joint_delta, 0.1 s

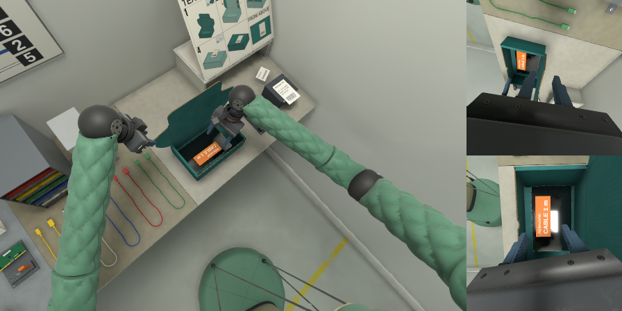R joints 28 23 -38 92 58 -91 99, 726 -72 120, -12 39 -91, 87 48 9, 67. L joints 26 27 -26 105 51 -96 -36, 754 165 246, 12 -36 -93, 95 31 0, 34. Torso joints 945. Base. Camera 411 127 956, 25 -25 -93, -40 -91 14

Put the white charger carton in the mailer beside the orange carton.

R524538500487544501330504 B500500500
